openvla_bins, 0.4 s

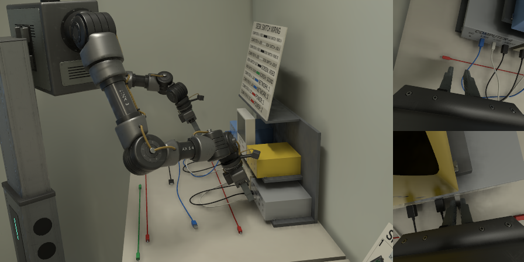R 178 218 1443, 46 84 31, 11 29 -95, 11. L 10 4 1951, 46 83 30, 11 29 -95, 25. Base. Camera 1486, -5 -95 -29

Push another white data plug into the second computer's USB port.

127 128 128 127 128 129 54 128 128 128 128 128 128 57 128 128 128
